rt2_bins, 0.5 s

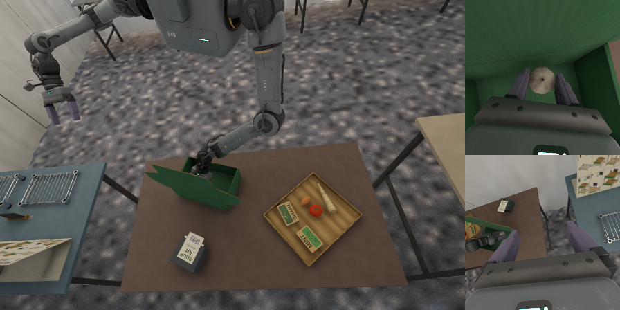R 455 -454 489, 58 39 -71, 45 -89 -13, 94. L 398 25 76, 57 -13 -81, -23 -97 0, 51. Base. Camera 656 518 1107, -41 -34 -84, -44 89 -14

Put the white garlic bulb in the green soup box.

0 128 128 128 128 128 128 0 128 128 92 130 128 128 88 128 128 128
